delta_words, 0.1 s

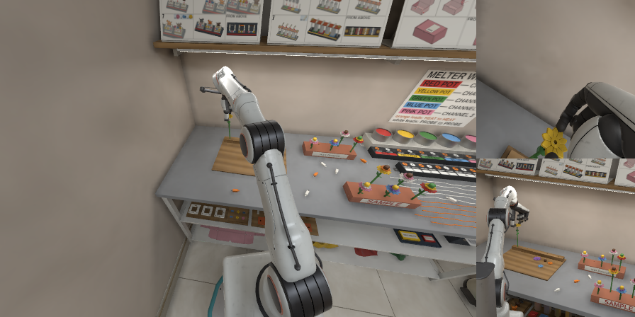R -54 500 850, 0 100 0, 19 0 98, 23, tips 23 35 154, 24 95 157, 9 64 89, -15 61 80, -31 59 72. Base. Camera 688, 0 71 71, 100 0 0

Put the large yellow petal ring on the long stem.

R down 11 near 1 tipaway 0 close 15t502505498i500495498m500500500r500500500l501499501 B500500500
